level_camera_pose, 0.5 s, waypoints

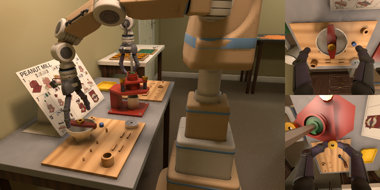R -72 294 1060, 0 100 0, -92 0 40, 21, tips 0 -19 146, 0 19 146. L -247 364 728, 10 99 -3, 25 0 97, 126, tips 0 72 146, 0 -71 147. Base. Camera 478, -1 37 93, 100 2 0
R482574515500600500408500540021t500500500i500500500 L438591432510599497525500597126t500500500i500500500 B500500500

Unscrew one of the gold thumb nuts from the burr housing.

R482573515500600500426500568029t500495500i500505500 Li500499500
